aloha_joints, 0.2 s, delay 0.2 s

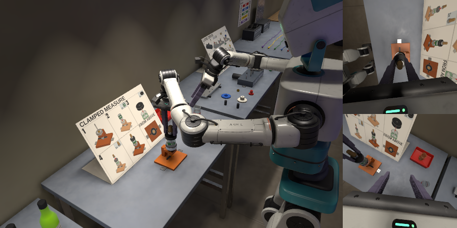R joints 76 31 -64 108 -120 94 50, 538 -90 213, 45 14 -88, 29 -96 0, 74. L joints 84 23 -74 74 -99 101 140, 547 131 166, 0 0 -100, 100 1 0, 33. Torso joints 390. Base. Camera 64 990 871, 41 -74 -53, -88 -47 -3
[1.468, 0.396, -1.299, 1.293, -1.727, 1.770, 2.451, 0.26, 1.319, 0.549, -1.116, 1.883, -2.088, 1.636, 0.875, 0.58, 0.390, 0.000, 0.000, 0.000]

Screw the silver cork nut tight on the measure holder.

[1.469, 0.397, -1.299, 1.294, -1.726, 1.770, 2.449, 0.00, 1.320, 0.549, -1.116, 1.884, -2.088, 1.636, 0.876, 0.58, 0.390, 0.000, 0.000, 0.000]
